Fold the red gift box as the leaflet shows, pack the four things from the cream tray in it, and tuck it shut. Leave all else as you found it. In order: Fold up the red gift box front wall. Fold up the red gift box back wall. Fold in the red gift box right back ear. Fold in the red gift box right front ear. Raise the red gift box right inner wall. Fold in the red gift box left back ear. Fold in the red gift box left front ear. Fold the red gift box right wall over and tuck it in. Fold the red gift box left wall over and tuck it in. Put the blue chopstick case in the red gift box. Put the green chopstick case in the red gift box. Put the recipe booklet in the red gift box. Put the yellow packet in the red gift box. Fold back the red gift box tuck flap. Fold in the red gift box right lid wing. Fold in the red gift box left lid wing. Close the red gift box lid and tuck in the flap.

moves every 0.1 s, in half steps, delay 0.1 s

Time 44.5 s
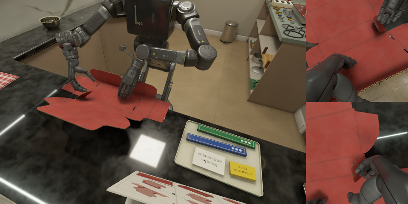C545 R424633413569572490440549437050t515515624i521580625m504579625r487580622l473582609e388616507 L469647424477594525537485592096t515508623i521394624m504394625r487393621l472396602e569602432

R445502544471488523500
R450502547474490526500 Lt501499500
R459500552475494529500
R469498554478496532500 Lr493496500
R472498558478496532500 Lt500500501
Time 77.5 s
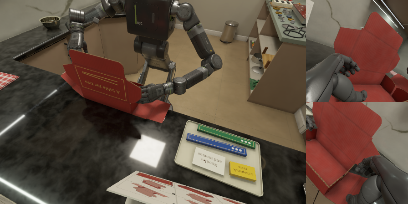C545 R412619443513598485502484401064t515510624i521586625m504591625r488591621l473590609e372609540 L485632402408529525534532588051t515486625i521421626m504420625r487420622l472418609e593630464

R418526551494464515500
R419526549494464515500 Lt495503500
R419526549496464516500 Ll502499499
R422530548496466516500
R440550536495470511500
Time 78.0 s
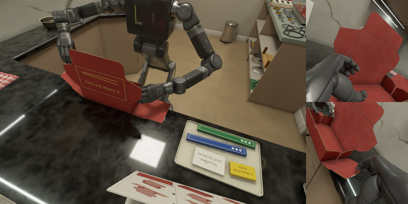C545 R391625456505598483534482408071t515504624i521590625m504591625r488591621l473590609e369596562 L485632402408529525534532588051t515486625i521421626m504420625r487420622l472418609e593630464

R464572520496476509500
R499576487500486506500 Lt496502499l503500500
R529560460501492503500
R543514455500492500500
R541470469499490502500
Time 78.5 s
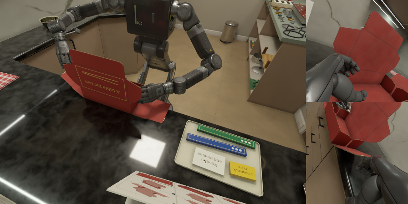C545 R388640455503598481549482414071t515504624i521590625m504591625r488591621l473590609e371604559 L485632402408529525535532588050t515485624i521421626m504420625r487420622l472418609e593630464

R540446477497486501500 Lt496503500
R541444478497482501500
R543448475497480501500 Lr498502499
R546452472498480499500
R551458471498480499500 Lt496504499
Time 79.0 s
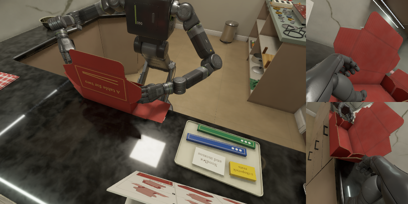C545 R400627449505598480562481424071t515504624i521590625m504591625r488591621l473590609e371606548 L485632402408529525535532588050t515485625i521421626m504420625r488420621l473418609e593630464

R555466471498480499500 Ll503500499
R559474468498480499500 Lr497501500
R559482466496480498500 Lt495504500
R561488467497482497500
R562496470499484493500m499500500 Ll503500500
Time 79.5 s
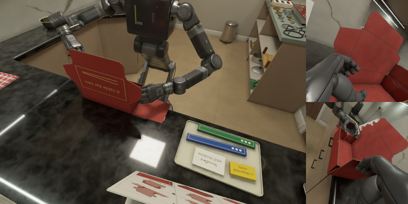C545 R414621441509597479574479436071t515504624i521590625m504590625r488591621l473590609e374610533 L485633402408529526535532588050t515486624i521421626m504420625r488420621l473418609e593630464

R561510469498486488500
R555526471497486486500
R547540474498486484500 Lr497501501
R538552477497484481500i500504500 Ll502501501
R520560473496486479500i500505500 Lr496501500
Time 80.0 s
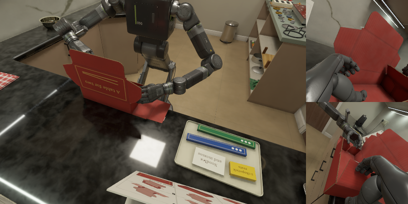C545 R427626435522595479578470445070t515504624i521587625m503590625r488591621l473590609e380618525 L485633402408529526535532588050t515486624i521421626m504420625r488420622l473418609e593630464

R504560474492488477500i501505500
R498540480494492484500
R498518490i501500500 Ll501500500
Ri500498500
Rm501500501
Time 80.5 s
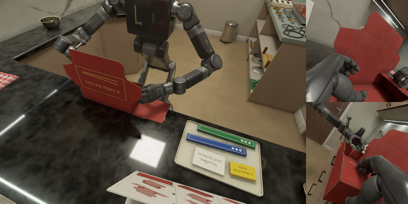C545 R429636431536590477577457453072t515504624i522592625m504591625r488591621l473590609e385623524 L485632402408529525534532588050t515486624i521421626m504420625r487420622l473419610e593630464

Ll501500499
R501502498502500501500t500505500i499494500m500495500r500494500l500496500
R501504498504498500500l500496500
R502506496506498500500t500505500i500495500r500494500l500498500
R503506497506498500500t500505500i500495500m500495500r500495500
